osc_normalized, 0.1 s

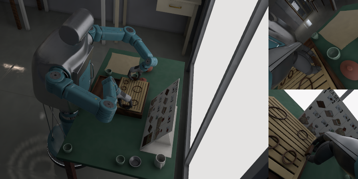R 414 -26 79, 0 0 -100, 100 1 0, 28, tips 16 25 124, 22 75 126, 4 61 122. L 418 257 80, 0 1 -100, 100 0 0, 29, tips 16 -23 124, 22 -74 126, 4 -60 123. Base. Camera 602 -1047 1280, -9 70 -71, 97 21 8

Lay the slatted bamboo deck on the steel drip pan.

[0.001, 0.001, -0.016, 0.007, -0.008, -0.003, 0.73, 0.000, 0.000, 0.000, 0.000, 0.000, 0.000, 0.000, 0.000, 0.000, 0.000, -0.003, -0.015, 0.000, 0.000, 0.000, 0.72, 0.000, 0.000, 0.000, 0.000, 0.000, 0.000, 0.000, 0.000, 0.000, 0.000, 0.000, 0.000]
